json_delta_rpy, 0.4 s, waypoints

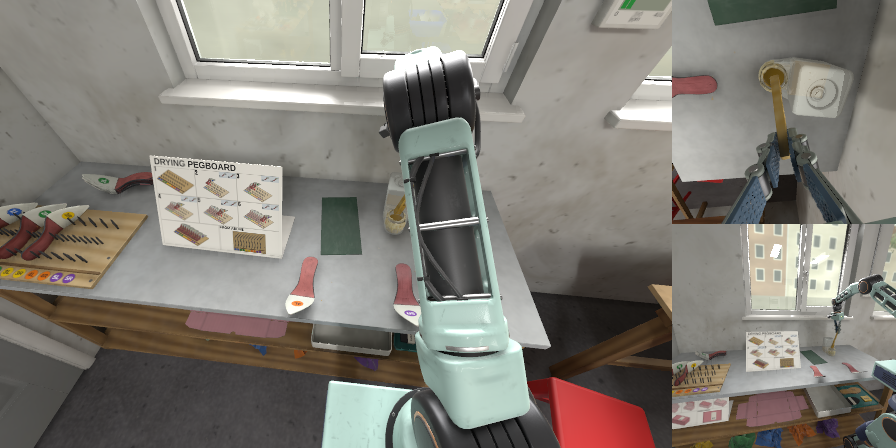R 670 -39 246, 7 -26 -96, 97 24 1, 13. Base. Head 6 49. Camera -2 143 763, 66 7 -75, 10 -99 0

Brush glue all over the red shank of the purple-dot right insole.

{"arm": {"position": {"x": 0.1, "y": 1.3, "z": 3.7}, "rotation": {"roll": -0.5, "pitch": -0.1, "yaw": 0.0}, "grip": 0.07}, "base": {"forward": 0.0, "left": -0.2, "turn_left": 0.0}, "head": {"pan": -0.2, "tilt": -0.1}}
